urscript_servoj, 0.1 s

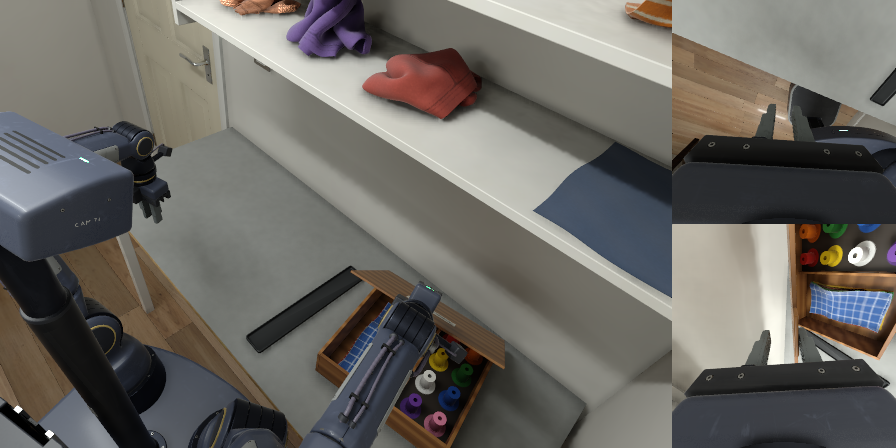R joints -19 -24 -27 115 -25 37 88, 408 -367 1128, 75 1 -66, -65 9 -75, 38. L joints -10 0 -15 104 -21 76 0, 361 317 1042, 0 0 -100, 0 -100 0, 23. Torso joints 472. Base. Camera -142 -393 1835, 65 28 -70, 48 -87 10
servoj([-0.3391, -0.4270, -0.4666, 2.0007, -0.4347, 0.6498, 1.5383]) # right
rq_move(166) # right
servoj([-0.1763, -0.0079, -0.2607, 1.8075, -0.3612, 1.3267, -0.0003]) # left
rq_move(202) # left
set_torso([0.472])
set_base([0.000, 0.000, 0.0000])

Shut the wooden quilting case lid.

servoj([-0.3975, -0.5103, -0.5594, 2.0528, -0.3808, 0.6593, 1.4302]) # right
rq_move(178) # right
servoj([-0.1766, -0.0084, -0.2604, 1.8082, -0.3619, 1.3261, 0.0006]) # left
set_base([0.000, 0.000, 0.0003])
